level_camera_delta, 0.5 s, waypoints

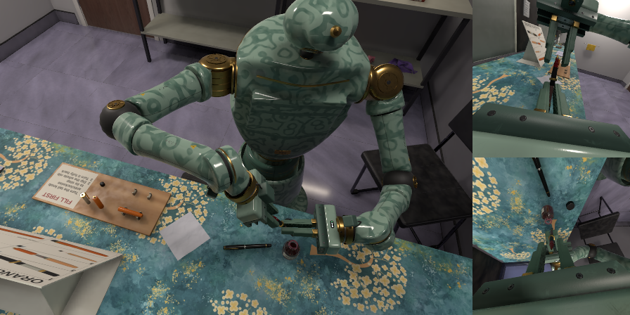R 103 606 297, 57 82 -7, 4 5 100, 24. L 142 655 294, -99 11 8, 9 2 100, 9. Base. Camera 1563, 2 79 61, 100 -3 0

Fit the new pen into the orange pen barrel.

R500500500500500500500 L499500500500500500498 B473425498
